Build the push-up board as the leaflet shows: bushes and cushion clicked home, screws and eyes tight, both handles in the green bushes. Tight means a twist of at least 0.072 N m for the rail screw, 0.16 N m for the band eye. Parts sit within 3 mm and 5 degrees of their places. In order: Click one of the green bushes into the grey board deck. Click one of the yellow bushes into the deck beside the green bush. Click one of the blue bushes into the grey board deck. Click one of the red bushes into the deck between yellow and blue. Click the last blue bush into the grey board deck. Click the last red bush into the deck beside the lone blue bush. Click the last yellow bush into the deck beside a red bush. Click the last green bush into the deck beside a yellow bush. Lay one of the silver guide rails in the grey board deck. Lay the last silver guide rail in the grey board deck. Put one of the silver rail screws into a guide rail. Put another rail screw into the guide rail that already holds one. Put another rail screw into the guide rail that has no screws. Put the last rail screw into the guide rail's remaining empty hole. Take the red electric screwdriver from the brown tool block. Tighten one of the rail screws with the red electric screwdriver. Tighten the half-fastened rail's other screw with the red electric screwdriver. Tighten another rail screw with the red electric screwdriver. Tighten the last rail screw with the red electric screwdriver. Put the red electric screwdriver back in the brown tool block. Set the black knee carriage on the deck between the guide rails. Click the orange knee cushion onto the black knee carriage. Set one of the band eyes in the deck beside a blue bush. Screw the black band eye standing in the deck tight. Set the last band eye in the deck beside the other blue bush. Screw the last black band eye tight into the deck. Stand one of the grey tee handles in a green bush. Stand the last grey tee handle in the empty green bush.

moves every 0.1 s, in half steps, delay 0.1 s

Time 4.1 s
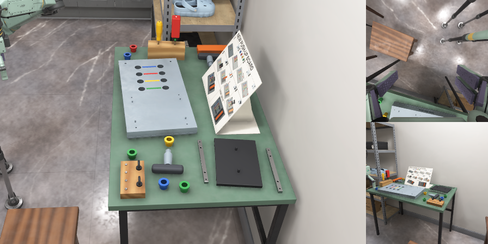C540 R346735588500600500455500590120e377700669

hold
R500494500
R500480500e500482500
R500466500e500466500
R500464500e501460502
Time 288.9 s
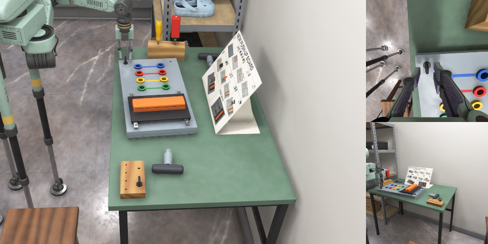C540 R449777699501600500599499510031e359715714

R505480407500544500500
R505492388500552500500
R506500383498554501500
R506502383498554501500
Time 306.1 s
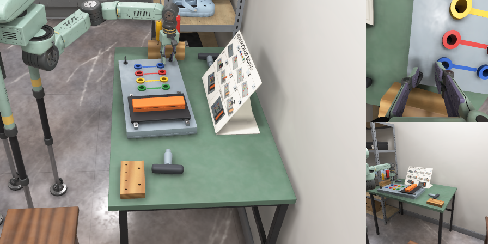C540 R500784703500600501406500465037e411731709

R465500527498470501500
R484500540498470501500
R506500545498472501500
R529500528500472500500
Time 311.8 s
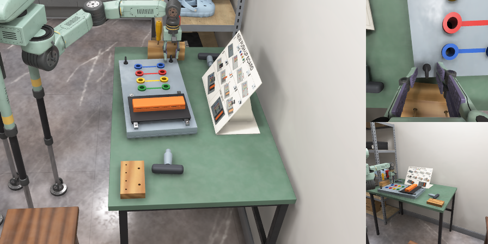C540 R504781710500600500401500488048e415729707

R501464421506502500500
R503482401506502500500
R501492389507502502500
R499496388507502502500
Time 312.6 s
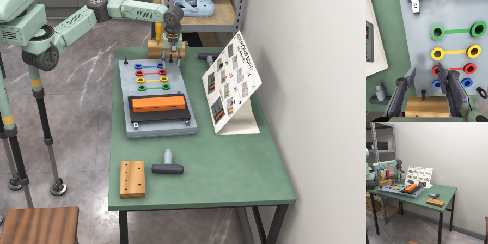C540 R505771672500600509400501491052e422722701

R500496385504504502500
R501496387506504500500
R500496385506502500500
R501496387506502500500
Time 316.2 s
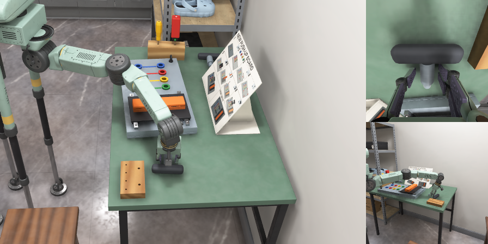C540 R504796541500594535400500501052e455732595

hold
hold
hold
hold
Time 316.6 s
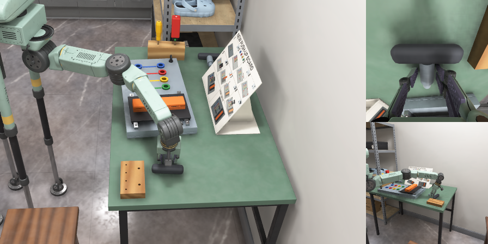C540 R504796541500594535400500501039e455732595

hold
hold
hold
R499496498
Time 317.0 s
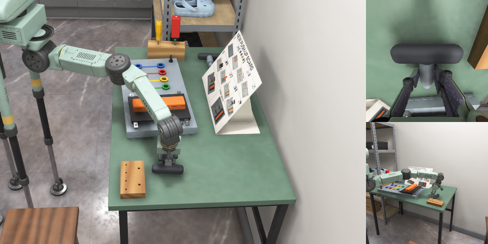C540 R504796541500594535400500501032e455732595

R493468495
R483438486
R468424472
R454424458
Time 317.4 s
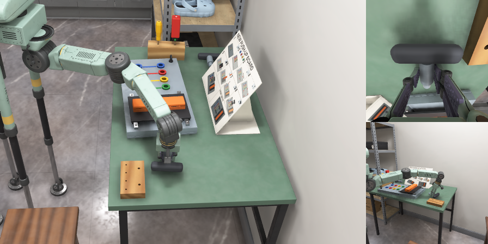C540 R503790540500594535400500501032e454729595

R446430451
R443430451
R444430453
R450436456
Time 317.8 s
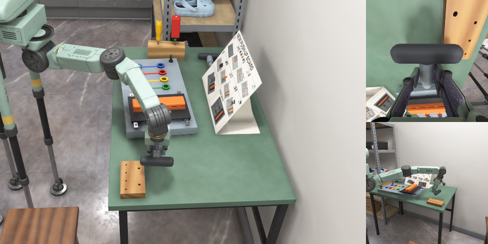C540 R492775531501594535400500501032e451722590

R467460470
hold
R500500500
R501500502498500501500
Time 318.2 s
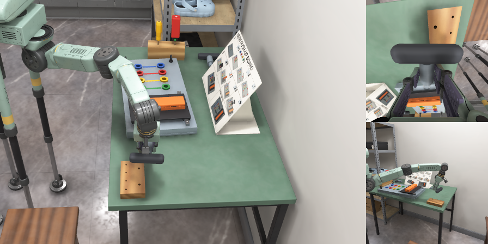C540 R485766525500594535400500501032e447718585

hold
hold
hold
B500504505
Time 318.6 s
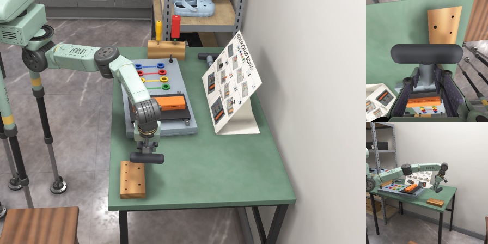C540 R485766525500594534400499501032e447718585

B498510514
B496517524
B493523534
B491529543
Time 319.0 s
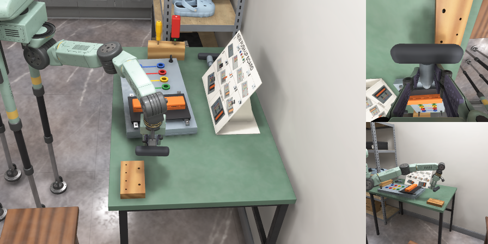C540 R490766538498594535400500497032e449718593

B490534550
B489538556
B488540560
B487542563
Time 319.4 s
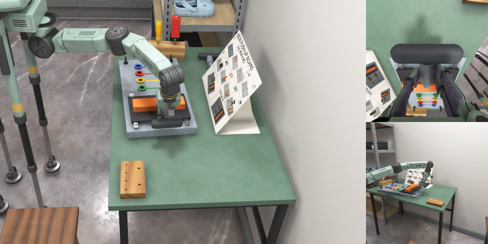C540 R501766579493594534402499482032e452718625

B487541562
B487540561
B488539559
B490536554
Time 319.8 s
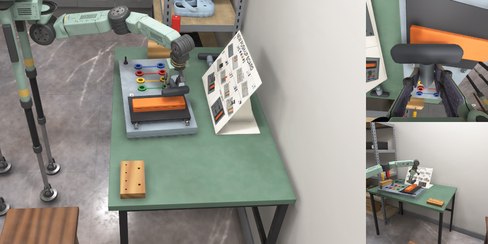C540 R506766631487594532406499465032e449718668

B491532548
B492526539
B494520530
B496514521
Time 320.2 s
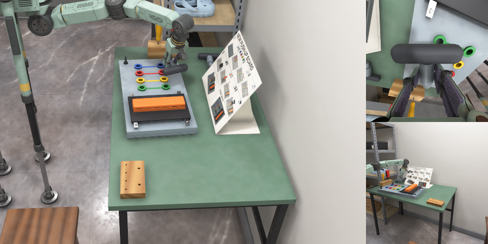C540 R504766669483594530412499453032e442718700

B499507510
hold
hold
hold
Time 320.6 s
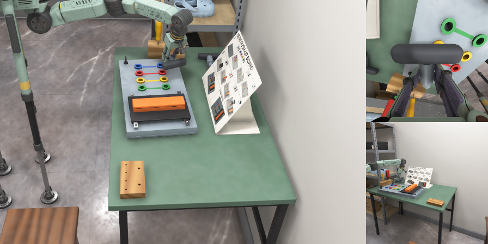C540 R503766676482594530413499451032e439718709

hold
R498504488490488479500
R496508477482476460500
R492504475476468450500
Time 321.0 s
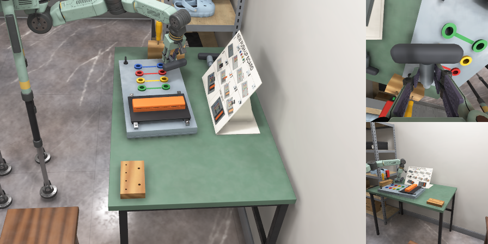C540 R503767675490596526416505446032e439717712

R491504471473466449500
R493506470473468449500
R494506471474470451500
R494504471473468449500
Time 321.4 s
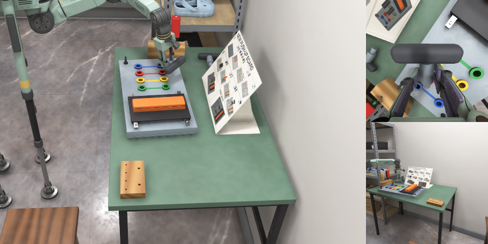C540 R501768669521597510436522427032e434712732

R494504474474468451500e479496549
R494506474476470450500e489522543
R494506474476470450500e497530531
R495504475476468450500
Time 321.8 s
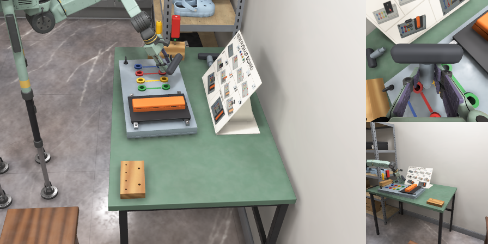C540 R500769663553585502463526411032e430712743

R496504480476468450500
R494504481476470450500
R496506483476468450500
R496504483476468450500e523520459
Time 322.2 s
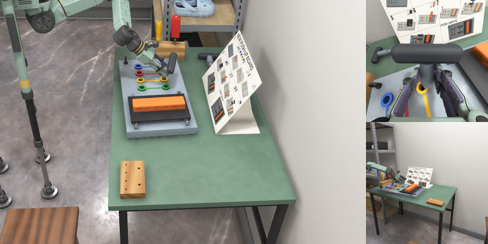C540 R499770659579562504492518402032e431716744

R494504481477470451500e527522446
R492510475482476460500e528526437
R488520471489484475500e524518438
R492520478495492488500e514508457
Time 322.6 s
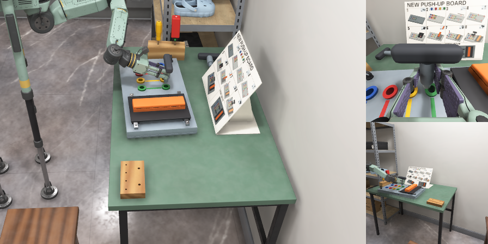C540 R497772655592537514514502401032e436721734

hold
R500502500
hold
hold
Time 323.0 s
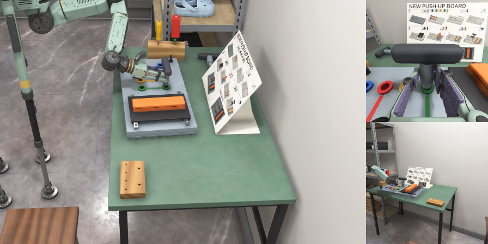C540 R497774653593534515516500401032e438722728

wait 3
R500500500499498498500
hold
R499500498500500500500
hold
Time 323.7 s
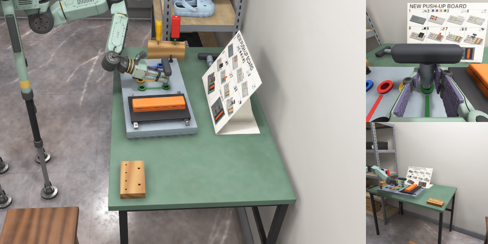C540 R497775653593534516517500401032e438723728

hold
hold
R503502500499500498500
R503504500497502497500
R503506500
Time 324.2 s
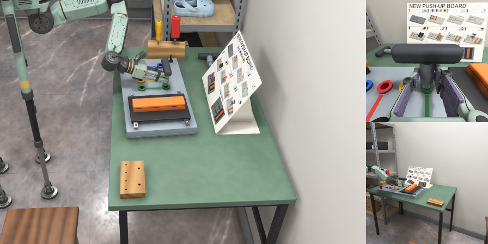C540 R497775653593534515516500401032e438723728

R501506502
R500506500e500494494
R500508500e499488490
R499506498e499488490
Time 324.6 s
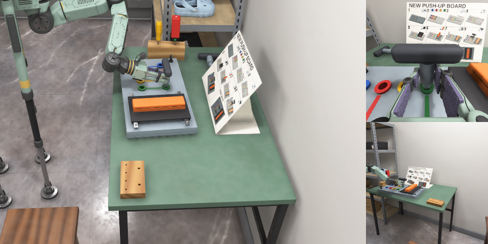C540 R497776653593533514516499401032e438723729

Re500498497
R500500500
hold
R500502500
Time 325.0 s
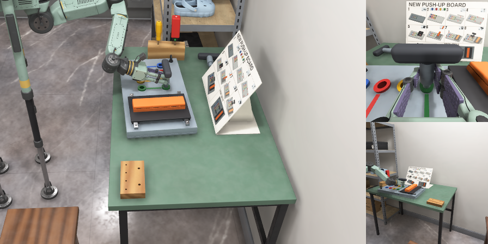C540 R497777653593533514515499401032e438722728

R500510500
R500520500
R500528500e504508489
R500526500e503500485
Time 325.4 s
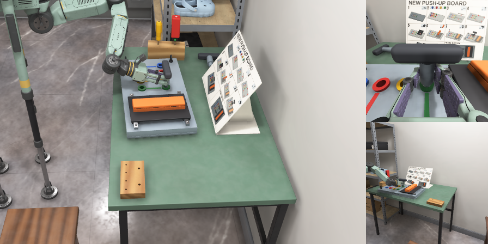C540 R497779653593533514515499401032e438723727

R500516500e501494489
hold
hold
R497500500500500500520
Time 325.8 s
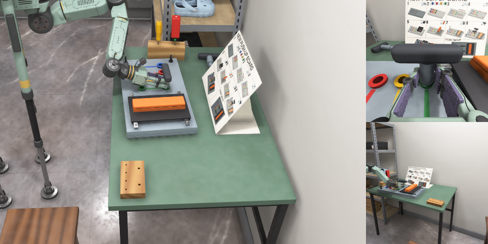C540 R497782653593533514515499401032e438723725

hold
R497500500
R494498500
R479494497
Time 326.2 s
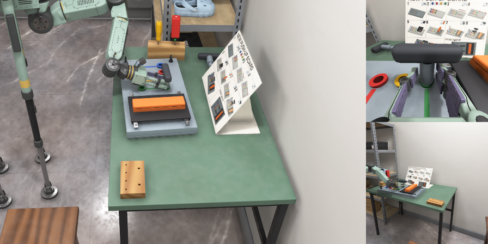C540 R497782653593533514515499401046e438723725

R464488494
R454484492
R451480494501500502500e495472488
R454468510502502506500e486454512
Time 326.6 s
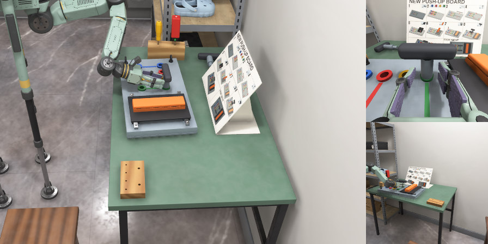C540 R490780652593533514515499401052e438722725

R456454532504506515500e472440547
R453456566506512526500e452440601
R450470589508518538500e436478651
R449478604509522542500e419508673
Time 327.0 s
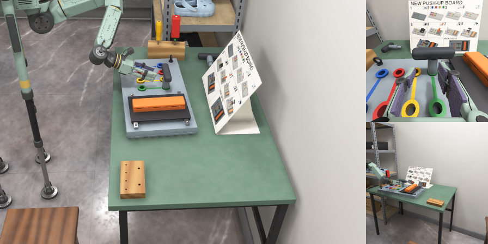C540 R481773658590541511510503401052e433711734

R450478602509522542500e408528667
R450476602511522541500e394520644
R450476602511522541500
R449476604509522542500
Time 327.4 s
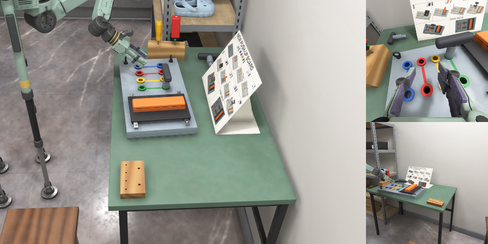C540 R470768679575566501493510401052e415714767

R447476602508522540500
R447474605509522542500
R449476604509522542500
R449476604508522543500
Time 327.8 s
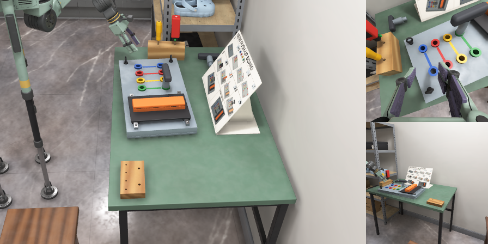C540 R459763700554584496474512404052e390714785

R447474605508522543500e432514528
R446474603511522543500e447504518
R446476603511522543500e451488510
R447474605511522543500e457480505
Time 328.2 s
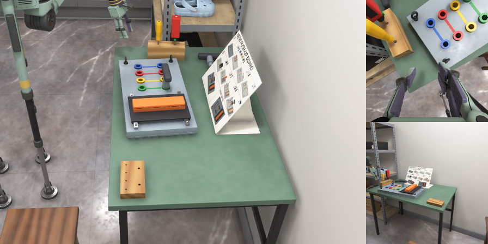C540 R447757723523597496454507411052e373716792

R449474601511522541500
R468484564506514526500
hold
R498500504
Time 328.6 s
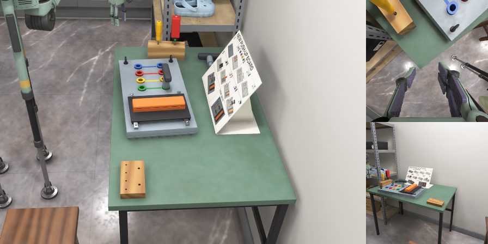C540 R438753739501600499443500418052e368714792

R501500502501500502500
hold
hold
B501499499
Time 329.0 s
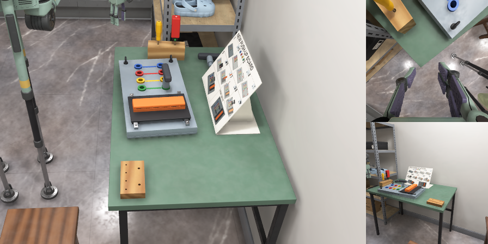C540 R438753740500600500443500418052e368714792

B506498494
B516497484
B528495471
B539492460
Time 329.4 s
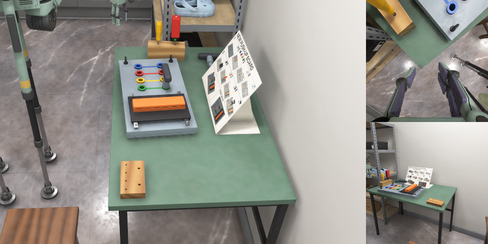C540 R442753737500600500441500419052e373714791

B550488450
B558486442
R502502499 B563484437
B566484434
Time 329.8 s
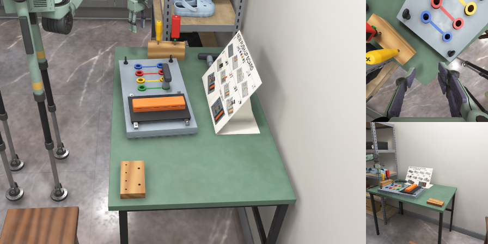C540 R467753720500600500431500428052e405714782

B567483432
B567483431
B564484435
B557486441
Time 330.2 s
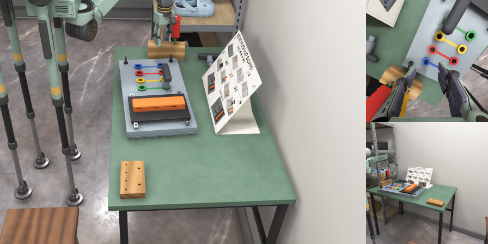C540 R498753689500600500418500442052e450714762

B550488449
B541490458
B531493468
B519496480
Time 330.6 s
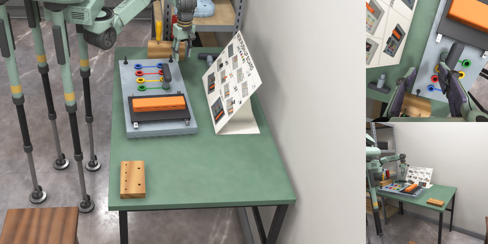C540 R518753661500600500411500455052e481713740

hold
hold
hold
hold
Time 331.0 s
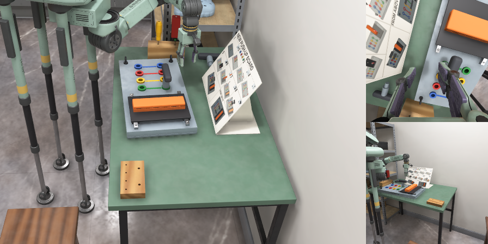C540 R521753654500600500409500458052e488713735

hold
hold
hold
R511510525503474503500
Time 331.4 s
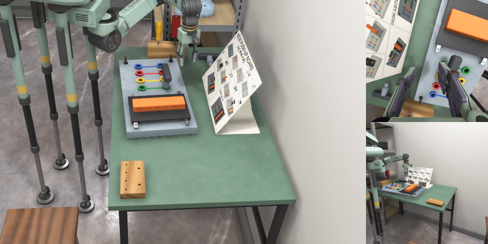C540 R521753654500600500409500458052e487714735

R523518549504446507500
R529522562504434507500
R528522560504432507500
R527522556504434507500
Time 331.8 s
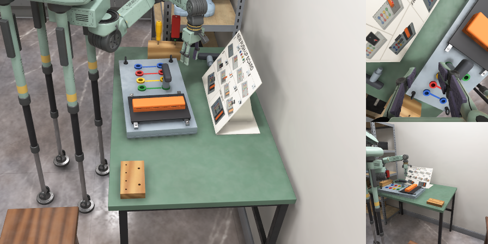C540 R526757663495600501430498429052e483713738

R527520556505432509500
R527520556505432509500
R525520555504434507500
R524520553504434507500
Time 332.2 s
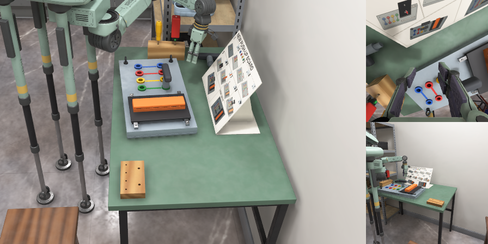C540 R531761675488599500471497404052e479711741

R524518553505434509500
R527520553504434507500
R527522556502434506500
R533524567500432506500
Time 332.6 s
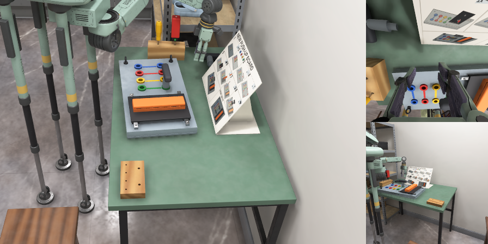C540 R536765686483598495518498402052e475711743

R535526572495434507500
R535528572492434506500
R534528568494436505500
R533526567494434505500
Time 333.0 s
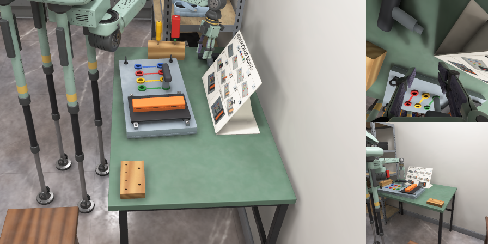C540 R543771700483597483562498422052e471713746

R530522561493436504500
R530522561493434504500
R529522556494434505500
R527522551494432505500
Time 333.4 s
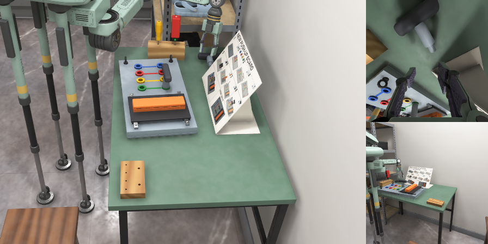C540 R551776715491595471593498464052e467717750

R523520546495436504500
R522524544495450504500
R521530540497466503500
R513526525498482501500
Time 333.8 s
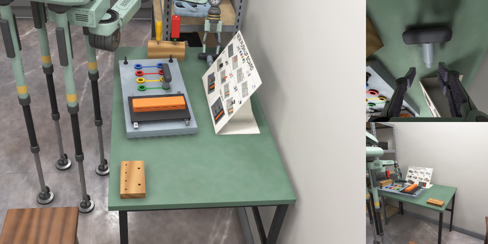C540 R555780723499594466600500498052e465719751

R505512509
hold
R500500500
hold
hold
